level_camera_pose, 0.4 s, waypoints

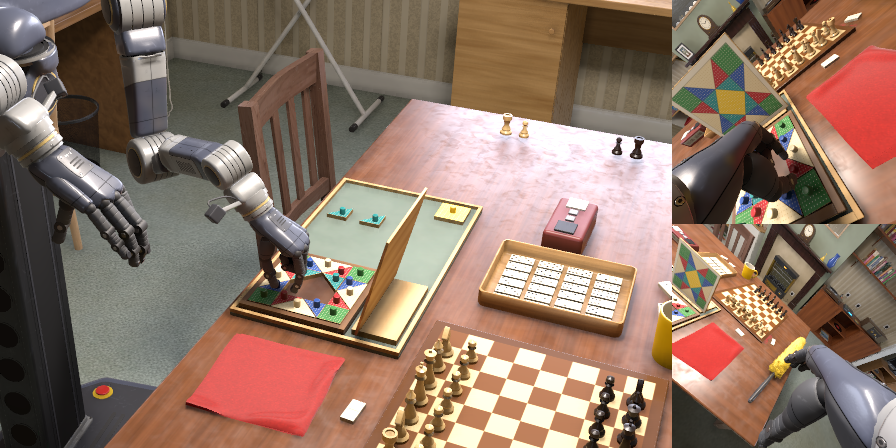R -294 662 1069, 0 100 0, 97 0 -25, 96, tips 15 -12 123, 21 106 124, 4 106 125, -13 107 122, -28 104 102. L -74 968 1432, 0 100 0, -93 0 37, 12, tips 15 -28 125, 15 -66 126, 7 -43 69, -10 -41 62, -22 -40 56. Base. Camera 1024, 1 51 86, 100 -2 0
R427666517500600500597500475096t500500500i500500500m500500500r500500500l500500500 L482742608500600500407500537012t500500500i500500500m500500500r500500500l500500500 B500500500

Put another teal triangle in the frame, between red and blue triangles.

R426665517 L494740646499600500400499499012m499499505r500501504l501501504
